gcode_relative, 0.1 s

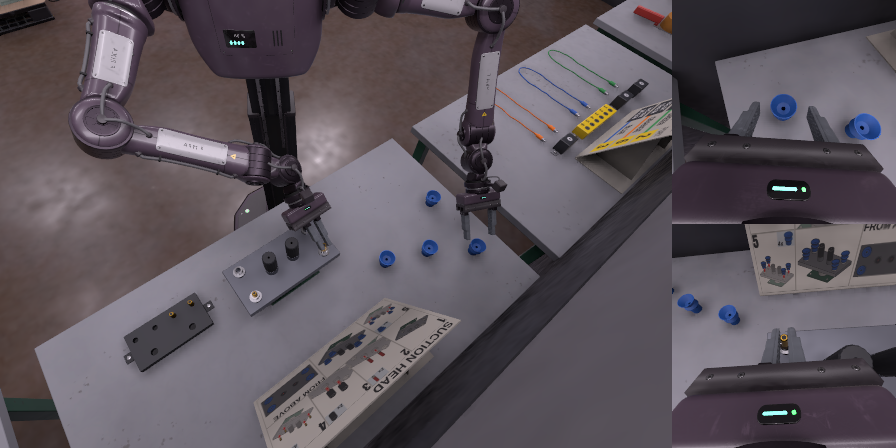R 474 120 129, 66 41 -63, 52 -85 0, 10. L 458 577 73, 76 8 -65, 10 -99 0, 68. Base. Camera 843 54 923, -47 12 -88, 13 99 6

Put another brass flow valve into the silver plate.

T1 G91 G1 X-0.3 Y-0.1 Z-2.3 A0.0 B0.0 C0.0 S0.0
